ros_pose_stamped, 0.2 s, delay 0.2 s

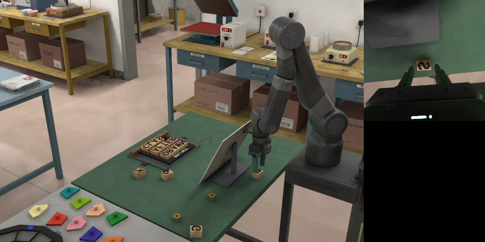R 274 161 54, 0 0 -100, -4 -100 0, 54. Base. Camera -400 1598 1024, 54 -72 -43, -81 -59 -2
pose: {position: {x: 0.2738, y: 0.1615, z: 0.0542}, orientation: {x: 1.000, y: -0.018, z: 0.001, w: 0.000}}
gripper: {position: 0.0538}
base: {forward: 0.0000, left: 0.0000, turn_left: 0.000}

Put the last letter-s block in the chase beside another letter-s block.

pose: {position: {x: 0.2758, y: 0.1614, z: 0.0362}, orientation: {x: 1.000, y: -0.018, z: 0.000, w: 0.001}}
base: {forward: 0.0000, left: 0.0002, turn_left: 0.000}
